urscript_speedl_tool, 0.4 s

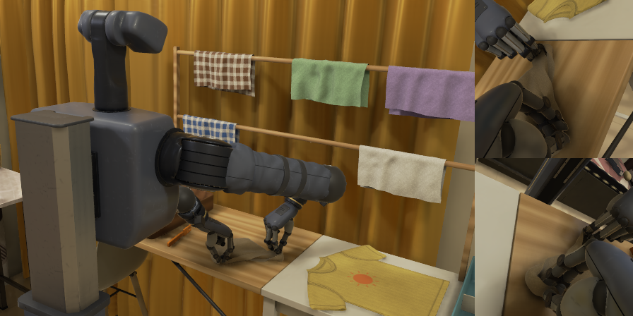R 150 655 1284, 0 100 0, -84 0 -55, 0, tips 16 45 121, 24 56 125, 5 55 124, -10 43 56, -22 42 51. L -28 666 1226, 2 100 1, -93 3 -37, 0, tips 16 -45 121, 23 -56 124, 6 -56 124, -10 -43 56, -22 -42 51. Base. Camera 680, 1 28 96, 100 -4 0

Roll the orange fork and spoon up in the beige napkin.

speedl(in_tool([0.000, 0.009, -0.057, 0.00, 0.00, 0.15]), a=5) # right
rq_move(255) # right
set_thumb([0.000, 0.000, 0.000]) # right
set_index([0.000, 0.000, 0.000]) # right
set_middle([0.000, 0.000, 0.000]) # right
set_ring([0.000, 0.000, 0.000]) # right
set_little([0.000, 0.000, 0.000]) # right
speedl(in_tool([-0.022, 0.001, -0.061, -0.02, 0.01, 0.09]), a=5) # left
rq_move(255) # left
set_thumb([0.000, 0.000, 0.000]) # left
set_index([0.000, 0.000, 0.000]) # left
set_middle([0.000, 0.000, 0.000]) # left
set_ring([0.000, 0.000, 0.000]) # left
set_little([0.000, 0.000, 0.000]) # left
set_base([0.000, 0.000, 0.000])
